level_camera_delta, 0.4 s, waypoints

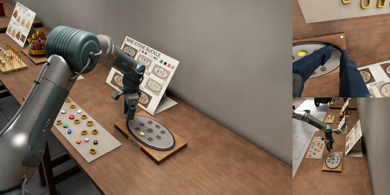R -36 699 961, -6 98 19, -30 -20 93, 26. Base. Camera 785, 4 54 84, 100 -7 0

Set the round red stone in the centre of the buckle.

R344501525499534500504 B500500500
